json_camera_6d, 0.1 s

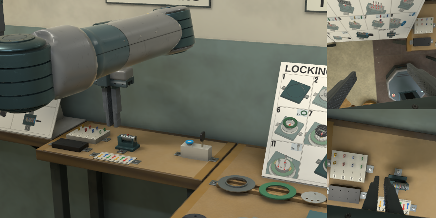R -145 38 1586, 4 93 35, 90 11 -41, 13. L -519 -192 1544, 2 95 31, 94 9 -34, 128. Camera 590, -2 -95 -31
{"right": {"position": [-0.145, 0.038, 1.586], "rotation": [0.428, -0.339, 0.838, 0.903, 0.115, -0.415], "gripper": 0.013}, "left": {"position": [-0.519, -0.192, 1.544], "rotation": [0.349, -0.293, 0.890, 0.937, 0.091, -0.337], "gripper": 0.128}}

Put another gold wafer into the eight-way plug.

{"right": {"position": [-0.194, 0.029, 1.619], "rotation": [0.421, -0.434, 0.797, 0.903, 0.113, -0.415], "gripper": 0.013}, "left": {"position": [-0.520, -0.192, 1.544], "rotation": [0.347, -0.293, 0.891, 0.938, 0.089, -0.336], "gripper": 0.128}}
